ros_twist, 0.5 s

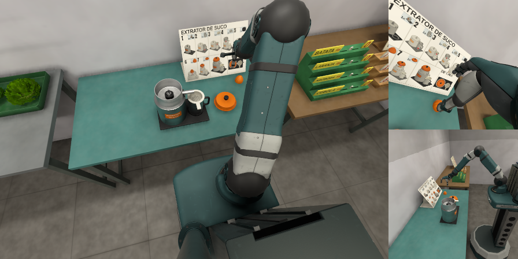R 675 -231 228, 23 -7 -97, 89 -39 23, 87, tips 15 -4 124, 21 98 125, 4 98 125. Base. Head -14 63. Camera 1 157 848, 44 -11 -89, -25 -97 0

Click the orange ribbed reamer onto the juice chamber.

twist: {linear: {x: 0.054, y: -0.157, z: -0.192}, angular: {x: 0.14, y: 0.37, z: -0.14}}
gripper: {position: 0.087}
thumb: {thumb_x: 0.000, thumb_y: 0.000, thumb_z: 0.000}
index: {index_x: 0.000, index_y: 0.000, index_z: 0.000}
middle: {middle_x: 0.000, middle_y: 0.000, middle_z: 0.000}
cmd_vel: {linear: {x: 0.000, y: 0.000}, angular: {z: 0.000}}
head: {pan: 0.00, tilt: 0.00}
